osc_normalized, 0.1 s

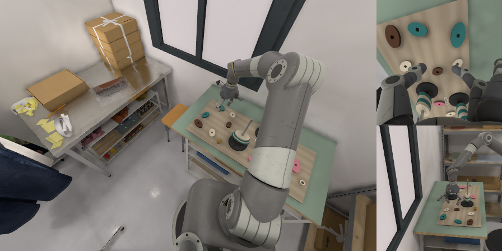R 693 57 138, 0 0 -100, 74 -67 0, 61, tips 0 -43 175, 30 124 157, 0 41 178, -30 125 157. Base. Camera 10 170 866, 55 11 -83, 19 -98 0

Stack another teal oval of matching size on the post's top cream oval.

[0.006, 0.001, 0.003, 0.000, 0.000, 0.000, 0.20, 0.000, 0.000, 0.000, 0.000, 0.000, 0.000, 0.000, 0.000, 0.000, 0.000, 0.000, 0.000, 0.000, 0.000, 0.000]
